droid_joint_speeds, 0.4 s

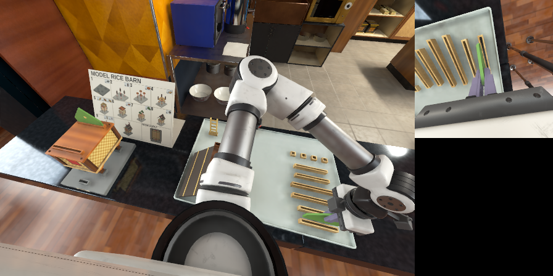R joints 2 105 100 127 84 72 -30, 410 -346 106, 0 -1 -100, -99 12 0, 5. Torso joints 665. Base. Head 8 52. Camera 244 10 649, 61 9 -79, 14 -99 0

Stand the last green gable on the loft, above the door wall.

[-0.71, 0.16, -0.34, 0.24, -0.27, 0.11, 0.43, 1.00, 0.000, 0.000, 0.000, 0.000, 0.00, 0.00]
